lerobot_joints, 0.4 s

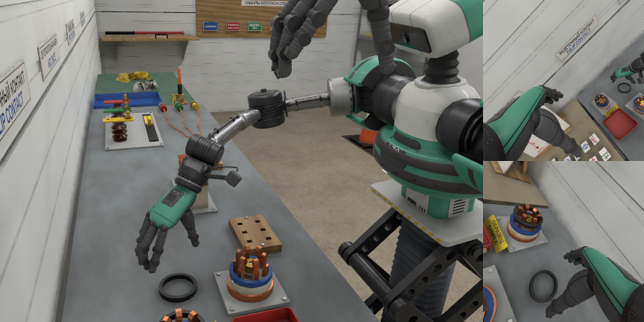R joints 84 23 -83 76 64 -55 27, 622 3 93, 0 1 -100, 86 51 0, 96, tips 15 -12 123, 21 105 124, 4 105 125, -13 106 122, -28 103 103. L joints 114 49 -45 79 77 -115 16, 480 317 525, -1 -1 -100, -98 17 0, 96, tips 15 12 123, 21 -106 124, 4 -106 125, -13 -107 122, -28 -104 102. Torso joints 255. Base. Camera 700 700 591, -28 -88 -39, -96 29 2
{"right_j1.pos": 84.4, "right_j2.pos": 22.9, "right_j3.pos": -83.3, "right_j4.pos": 75.7, "right_j5.pos": 63.7, "right_j6.pos": -54.8, "right_j7.pos": 26.6, "right_grip.pos": 100, "right_thumb_x.pos": 14.8, "right_thumb_y.pos": -11.5, "right_thumb_z.pos": 123.2, "right_index_x.pos": 21.2, "right_index_y.pos": 105.0, "right_index_z.pos": 124.5, "right_middle_x.pos": 4.0, "right_middle_y.pos": 105.3, "right_middle_z.pos": 125.1, "right_ring_x.pos": -12.5, "right_ring_y.pos": 106.3, "right_ring_z.pos": 121.6, "right_little_x.pos": -27.7, "right_little_y.pos": 102.9, "right_little_z.pos": 103.1, "left_j1.pos": 114.2, "left_j2.pos": 49.0, "left_j3.pos": -44.6, "left_j4.pos": 79.2, "left_j5.pos": 76.8, "left_j6.pos": -114.9, "left_j7.pos": 15.6, "left_grip.pos": 100, "left_thumb_x.pos": 15.1, "left_thumb_y.pos": 12.0, "left_thumb_z.pos": 123.1, "left_index_x.pos": 21.1, "left_index_y.pos": -105.7, "left_index_z.pos": 124.2, "left_middle_x.pos": 4.0, "left_middle_y.pos": -106.2, "left_middle_z.pos": 125.3, "left_ring_x.pos": -12.5, "left_ring_y.pos": -106.9, "left_ring_z.pos": 121.5, "left_little_x.pos": -28.1, "left_little_y.pos": -104.4, "left_little_z.pos": 102.2, "t1.pos": 255.0, "forward.pos": 0.0, "left.pos": 0.0, "turn_left.pos": 0.0}

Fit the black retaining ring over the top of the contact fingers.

{"right_j1.pos": 80.5, "right_j2.pos": 22.1, "right_j3.pos": -84.4, "right_j4.pos": 73.8, "right_j5.pos": 60.1, "right_j6.pos": -50.7, "right_j7.pos": 27.1, "right_grip.pos": 100, "right_thumb_x.pos": 14.7, "right_thumb_y.pos": -11.5, "right_thumb_z.pos": 123.3, "right_index_x.pos": 21.2, "right_index_y.pos": 105.0, "right_index_z.pos": 124.5, "right_middle_x.pos": 4.1, "right_middle_y.pos": 105.5, "right_middle_z.pos": 125.1, "right_ring_x.pos": -12.5, "right_ring_y.pos": 106.4, "right_ring_z.pos": 121.6, "right_little_x.pos": -27.7, "right_little_y.pos": 103.9, "right_little_z.pos": 102.1, "left_j1.pos": 114.3, "left_j2.pos": 49.0, "left_j3.pos": -44.6, "left_j4.pos": 79.2, "left_j5.pos": 76.8, "left_j6.pos": -115.0, "left_j7.pos": 15.6, "left_grip.pos": 100, "left_thumb_x.pos": 15.1, "left_thumb_y.pos": 12.0, "left_thumb_z.pos": 123.1, "left_index_x.pos": 21.1, "left_index_y.pos": -105.7, "left_index_z.pos": 124.2, "left_middle_x.pos": 4.0, "left_middle_y.pos": -106.2, "left_middle_z.pos": 125.3, "left_ring_x.pos": -12.5, "left_ring_y.pos": -106.9, "left_ring_z.pos": 121.5, "left_little_x.pos": -28.1, "left_little_y.pos": -104.4, "left_little_z.pos": 102.2, "t1.pos": 255.0, "forward.pos": 0.0, "left.pos": -0.1, "turn_left.pos": 0.0}
